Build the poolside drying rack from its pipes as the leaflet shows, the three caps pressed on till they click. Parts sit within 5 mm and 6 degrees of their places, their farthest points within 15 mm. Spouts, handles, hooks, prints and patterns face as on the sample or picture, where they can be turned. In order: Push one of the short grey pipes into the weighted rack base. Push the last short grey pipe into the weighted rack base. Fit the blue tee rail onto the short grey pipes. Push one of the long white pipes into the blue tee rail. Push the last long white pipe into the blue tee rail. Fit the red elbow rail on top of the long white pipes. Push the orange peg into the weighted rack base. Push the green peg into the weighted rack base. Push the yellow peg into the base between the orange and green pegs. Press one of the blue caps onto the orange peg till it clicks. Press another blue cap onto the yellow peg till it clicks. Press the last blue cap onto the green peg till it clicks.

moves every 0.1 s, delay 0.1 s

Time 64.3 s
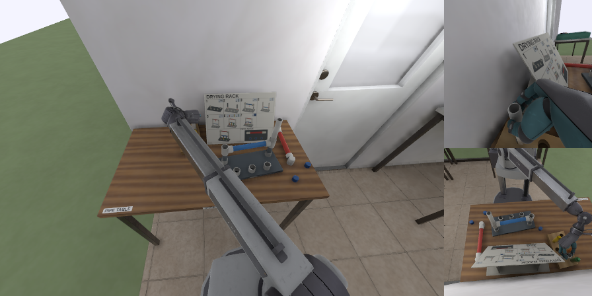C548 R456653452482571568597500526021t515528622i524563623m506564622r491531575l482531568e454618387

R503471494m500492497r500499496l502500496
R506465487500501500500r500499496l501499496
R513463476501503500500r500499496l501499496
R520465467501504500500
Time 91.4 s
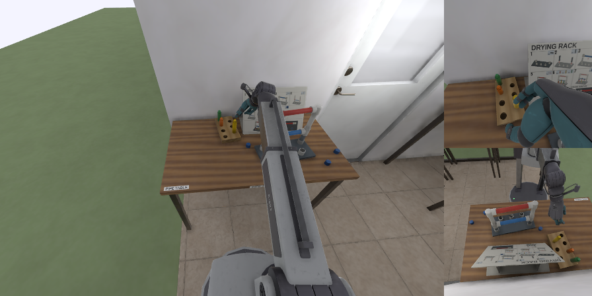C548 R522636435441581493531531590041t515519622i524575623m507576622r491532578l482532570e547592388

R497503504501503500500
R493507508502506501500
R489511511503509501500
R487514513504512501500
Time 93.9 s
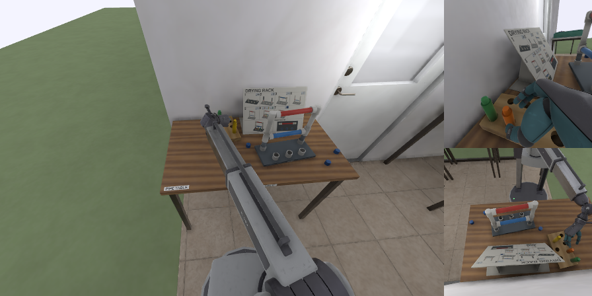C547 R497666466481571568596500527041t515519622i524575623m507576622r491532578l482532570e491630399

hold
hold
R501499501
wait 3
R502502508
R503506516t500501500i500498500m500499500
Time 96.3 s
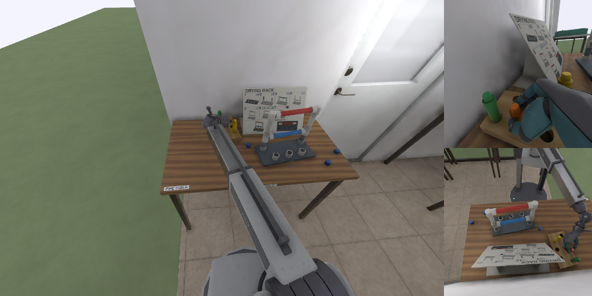C547 R498674475481571568596500526020t515529622i523563623m506565622r492530574l483531566e491637408

R501498500t502517494m500493497r500499496l501499496
R501490500r500499496l501500497
R501481500i499492498r500499496l500500497
R501471499m500493498r500499496
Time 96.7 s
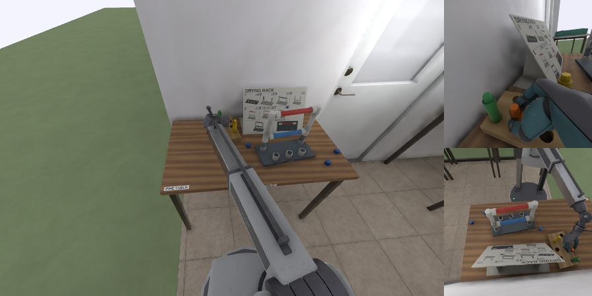C547 R498673475481571568596500526020t515529622i523562623m506565622r492529570l484530560e491636408

R502465496500499500500r500500496l500501498
R505461488500497500500
R509458479500495500500
R513459470500493500500m500492497r500500497
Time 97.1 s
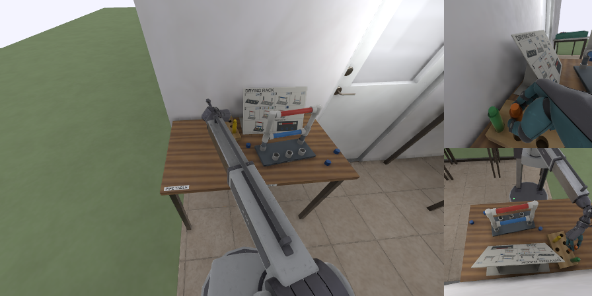C547 R499659472480571568596500528020t515529622i523562623m506565623r492529566l483531557e493624405

R516461464500491500500
R520464461500489500500
R522467460501488500500
R525468460501487500500
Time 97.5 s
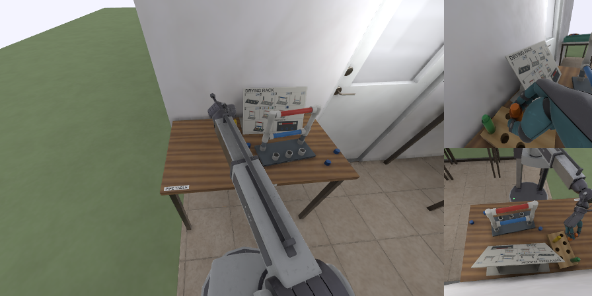C547 R505643458472571564591500541020t515529622i523562623m506565623r492529565l483531557e504610389

R526469461500487500500
R529470461500486500500
R530471460500485501500
R532474461500484501500
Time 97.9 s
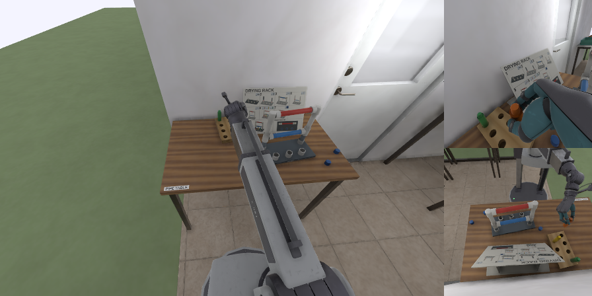C547 R516630440460571558582499558020t515529622i524562623m506565623r492529564l483531557e521599369

R534475462500483500500
R536479462500483500500
R538482462500482500500
R540489463500481500500
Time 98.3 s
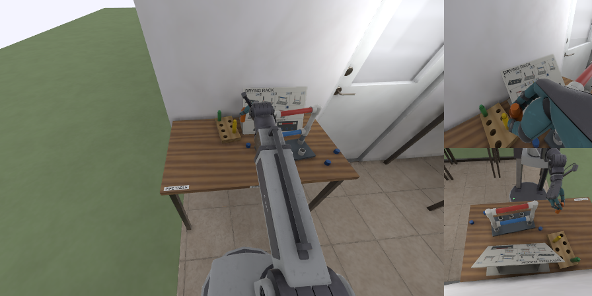C548 R530622422447571546566500576020t515529622i524562623m506565622r492529564l483531557e542594352

R542497466500481500500
R544507469500481500500
R545517473500482500500
R543529481500485500500
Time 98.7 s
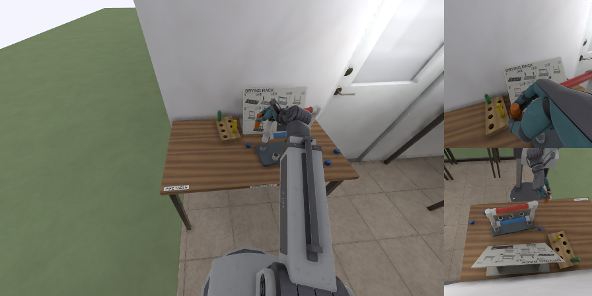C548 R547621406436571530542499591020t515529622i524562623m506565622r492529564l483531557e565594341

R540538488499488500500
R536542495499492499500
R534546499499494499500
R531548503
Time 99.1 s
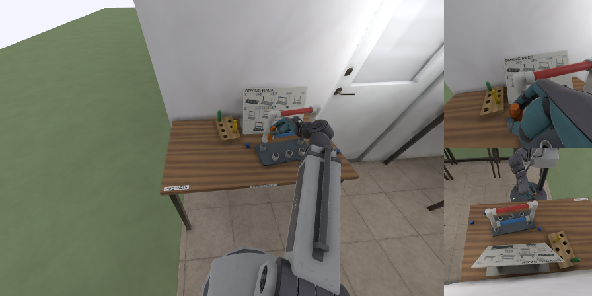C548 R563636399431570519525499597020t515529622i524562623m506565622r492529564l483531557e584606340

R529547505
R526544505
R522538505500502499500
R517528504500503499500
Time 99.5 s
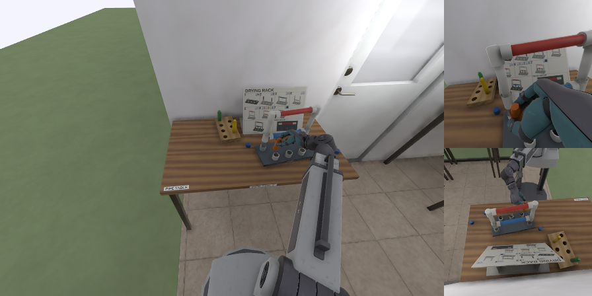C548 R575656400431570516522500598020t515529622i524562623m506565622r492529564l483531557e596622343

R511518502
R505509501
R502502501500501500500
hold
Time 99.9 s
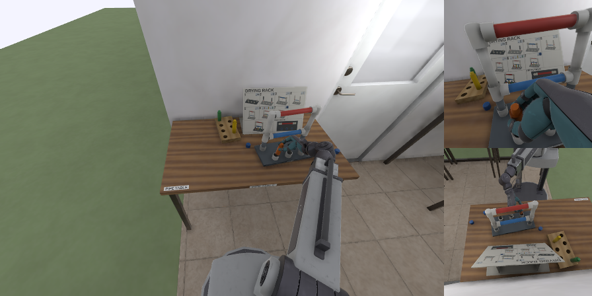C548 R580665402432571518525499597020t515529622i524562623m506565622r492529564l483531557e599629343

R500499500
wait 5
R500500501
hold
hold
R500499501
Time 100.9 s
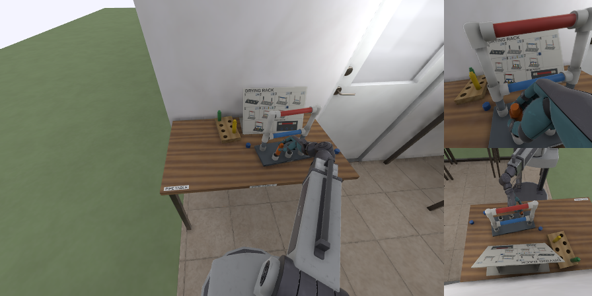C548 R580665402432571518525499597020t515529622i524562623m506565622r492529564l483531557e599629343

hold
R500500501499500500500
R497501502497500499500
R495503503496500498500
R496506503497500498500
R498507502
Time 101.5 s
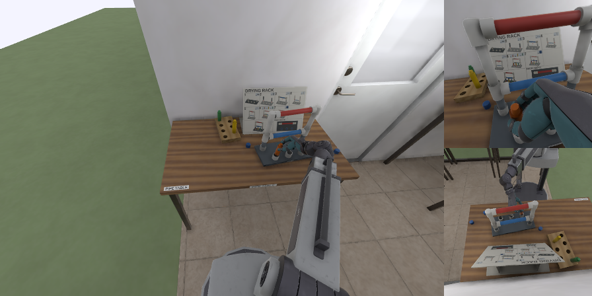C548 R579666402433572516525502597020t515529622i524562623m506565622r492529564l483531557e598629345

R500507501
R501506501
R501504501
hold
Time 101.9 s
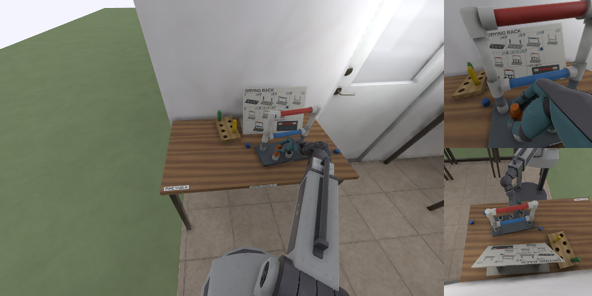C548 R579669402433573515525503597020t515529622i524562623m506565622r492529564l483531557e597631345

R500501500
hold
R500500501
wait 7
Rt500516495
Rt500508498i500496499m500496499r500500499
Rt501500500i500501500m500501500r500500501
Rt500499500r499500500
Rm500501500r500500499
